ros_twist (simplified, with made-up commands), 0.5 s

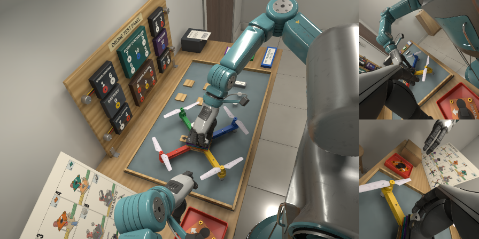R 454 -60 100, 1 -1 -100, 26 97 0, 13, tips 15 33 123, 24 60 125, 7 62 125. L 395 195 182, 0 0 -100, -8 100 0, 96, tips 15 12 123, 21 -104 125, 4 -106 125. Base. Camera 234 378 778, 38 -54 -75, -88 -47 -11

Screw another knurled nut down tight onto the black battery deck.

right_twist: {linear: {x: -0.002, y: 0.001, z: 0.000}, angular: {x: -0.01, y: -0.01, z: -1.55}}
right_gripper: {position: 0.000}
right_thumb: {thumb_x: 0.000, thumb_y: 0.000, thumb_z: 0.000}
right_index: {index_x: 0.000, index_y: 0.000, index_z: 0.000}
right_middle: {middle_x: 0.000, middle_y: 0.000, middle_z: 0.000}
left_twist: {linear: {x: 0.000, y: 0.000, z: 0.000}, angular: {x: 0.00, y: 0.00, z: 0.00}}
left_gripper: {position: 0.096}
left_thumb: {thumb_x: 0.000, thumb_y: 0.000, thumb_z: 0.000}
left_index: {index_x: 0.000, index_y: 0.000, index_z: 0.000}
left_middle: {middle_x: 0.000, middle_y: 0.000, middle_z: 0.000}
cmd_vel: {linear: {x: 0.000, y: 0.000}, angular: {z: 0.000}}
